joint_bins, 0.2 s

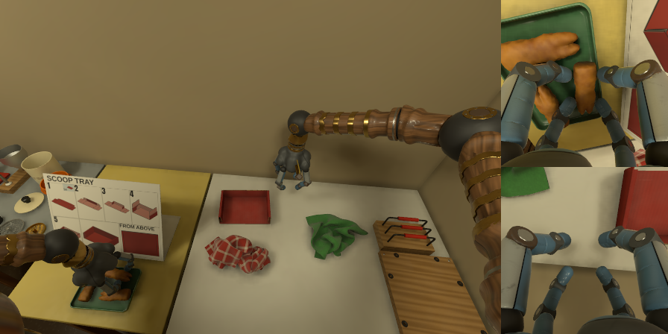R joints 25 90 -113 82 94 -67 7, 752 -105 137, 0 0 -100, 65 76 0, 63, tips 0 -41 179, 41 0 179, 0 42 179, -40 0 178. L joints 87 97 -142 126 52 -41 -92, 376 493 31, 12 -3 -99, 82 57 8, 52, tips 0 39 179, 38 0 178, 0 -32 176, -38 0 179. Torso joints 479. Base. Camera 117 9 865, 69 5 -72, 8 -100 0

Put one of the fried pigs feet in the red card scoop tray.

128 128 128 128 128 128 128 82 128 128 128 128 128 128 128 128 128 128 128 128 128 128 128 128 128 128 128 84 128 128 128 127 128 128 128 125 129 128 128 128 128 128 128 128
